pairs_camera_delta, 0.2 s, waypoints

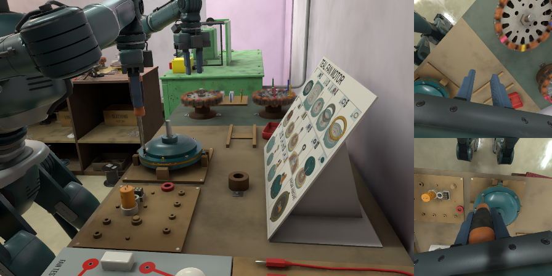R -166 -91 796, 5 93 36, -17 -35 92, 29. L -43 -225 1108, 5 93 36, 89 -21 41, 30. Base. Camera 386, -5 -93 -36

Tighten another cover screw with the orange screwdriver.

R: position x=+0 y=+4 z=+1 rotation rx=-0.5 ry=-4.2 rz=-1.8 grip=-29 | L: position x=+0 y=+1 z=+0 rotation rx=+0.1 ry=-0.1 rz=-0.1 | base forward=+0 left=+0 turn_left=+0.0
